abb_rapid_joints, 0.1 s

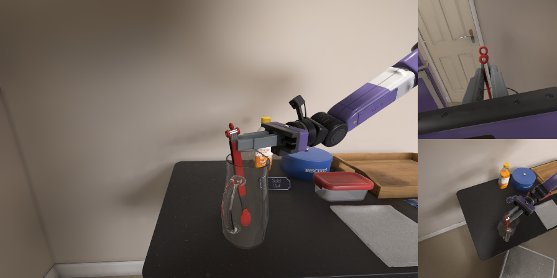R joints -8 79 -138 116 -148 -34 -163, 252 390 252, -89 46 -4, 46 89 1, 14. Torso joints 494. Camera -87 169 381, 71 65 -29, 67 -74 0
MoveAbsJ [-8.0,78.7,-137.5,116.2,-148.1,-33.8,-162.9], vmax, fine, tool0;
g_MoveTo 14.3;
Set_torso [494.2];

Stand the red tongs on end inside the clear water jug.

MoveAbsJ [-8.2,78.0,-138.0,115.3,-148.4,-34.2,-163.1], vmax, fine, tool0;
g_MoveTo 0.3;
